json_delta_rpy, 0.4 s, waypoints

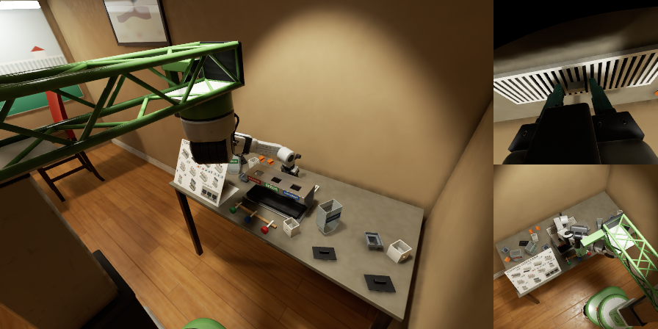R 958 68 32, 34 -1 -94, 2 100 0, 52. Base. Camera -32 -439 890, 62 55 -55, 62 -78 -8

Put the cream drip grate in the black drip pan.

{"arm": {"position": {"x": 0.3, "y": 0.5, "z": -0.7}, "grip": 0.23}, "base": {"forward": 0.0, "left": 0.1, "turn_left": 0.0}}
